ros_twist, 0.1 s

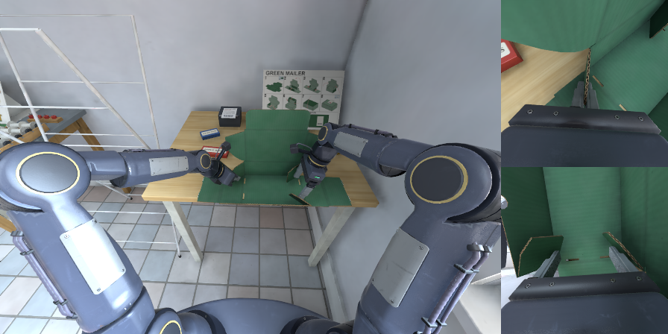R 502 -158 839, 0 27 -96, 100 -1 0, 94. L 553 80 818, 46 -45 -76, -71 -71 -1, 3. Base. Camera 52 3 1348, 73 3 -68, 4 -100 0

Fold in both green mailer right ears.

right_twist: {linear: {x: -0.009, y: 0.063, z: -0.003}, angular: {x: -0.24, y: 0.02, z: -0.03}}
right_gripper: {position: 0.104}
left_twist: {linear: {x: 0.000, y: 0.000, z: 0.000}, angular: {x: 0.00, y: 0.00, z: 0.00}}
left_gripper: {position: 0.004}
cmd_vel: {linear: {x: 0.000, y: 0.000}, angular: {z: 0.00}}
